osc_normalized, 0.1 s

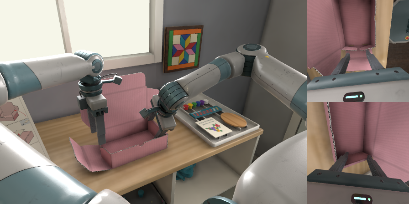R 619 -40 58, 57 -7 -82, 81 -10 57, 76. L 611 189 105, 3 -1 -100, -100 -8 -3, 65. Base. Camera 13 301 534, 78 -43 -46, -48 -88 1

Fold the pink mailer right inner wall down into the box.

[0.006, -0.001, 0.005, 0.035, -0.004, 0.026, -0.16, 0.003, 0.135, 0.025, -0.012, -0.028, 0.108, -0.06, -0.001, 0.001, 0.001]
